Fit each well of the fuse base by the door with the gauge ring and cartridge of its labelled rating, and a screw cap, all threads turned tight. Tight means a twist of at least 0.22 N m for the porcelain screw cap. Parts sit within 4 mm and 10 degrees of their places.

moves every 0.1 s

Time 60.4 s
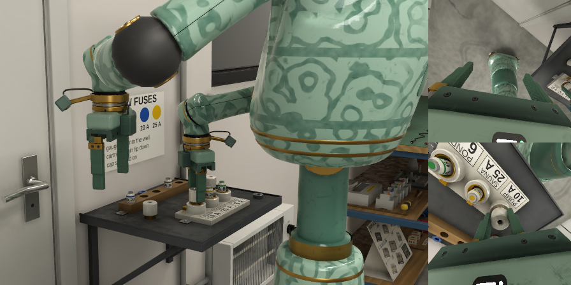C512 R491612591501600500534500406034e554539621 L453576508499600500519500598110e479514440

R497500498500562502500
R497500499501563501500
R497500500501562501500
R497500500501562501500
R497500501501562501500
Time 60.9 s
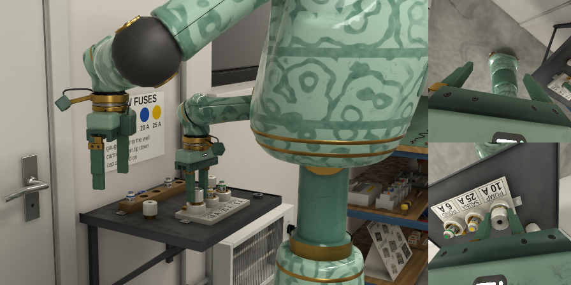C512 R491612591501600499430500429034e560545607 L453576507499600501519500598110e479514440

R498500501501562501500
R498500501501562501500
R499500502501563501500
R500500502501560500500
R500500502501548500500
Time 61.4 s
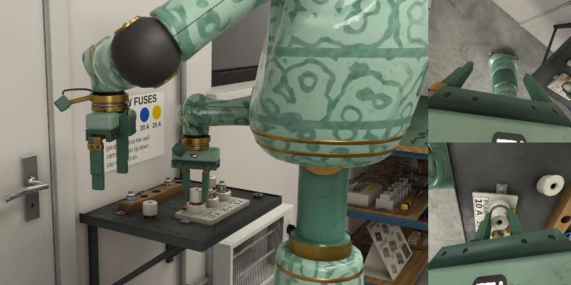C512 R490612591500600499402500521034e562549587 L453576507500600501519500598110e479514440

R501500502501534500510
R501500502501518500509
R501500500501506500500
hold
hold
